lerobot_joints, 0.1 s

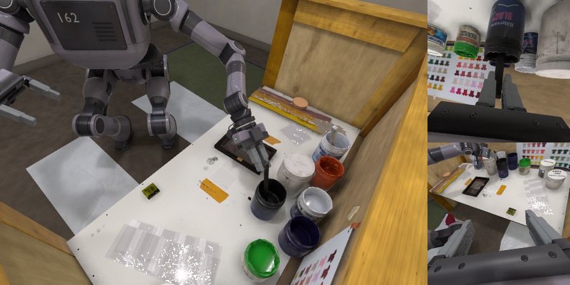R joints 37 27 -24 113 -99 79 -26, 439 -63 333, 16 85 -51, 98 -20 -3, 94. L joints 21 59 -23 86 -159 46 -129, 565 553 193, 74 36 -56, -44 90 0, 16. Torso joints 48. Camera 912 361 709, -65 7 -75, 7 100 3
{"right_j1.pos": 36.6, "right_j2.pos": 26.9, "right_j3.pos": -23.6, "right_j4.pos": 112.9, "right_j5.pos": -98.8, "right_j6.pos": 79.2, "right_j7.pos": -26.4, "right_grip.pos": 100, "left_j1.pos": 20.6, "left_j2.pos": 59.1, "left_j3.pos": -22.7, "left_j4.pos": 86.5, "left_j5.pos": -158.7, "left_j6.pos": 46.3, "left_j7.pos": -128.9, "left_grip.pos": 17, "t1.pos": 47.9}

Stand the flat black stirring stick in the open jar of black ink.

{"right_j1.pos": 36.6, "right_j2.pos": 26.9, "right_j3.pos": -23.6, "right_j4.pos": 112.9, "right_j5.pos": -98.8, "right_j6.pos": 79.2, "right_j7.pos": -26.4, "right_grip.pos": 100, "left_j1.pos": 20.6, "left_j2.pos": 58.9, "left_j3.pos": -22.8, "left_j4.pos": 86.2, "left_j5.pos": -158.9, "left_j6.pos": 46.2, "left_j7.pos": -128.9, "left_grip.pos": 0, "t1.pos": 47.9}
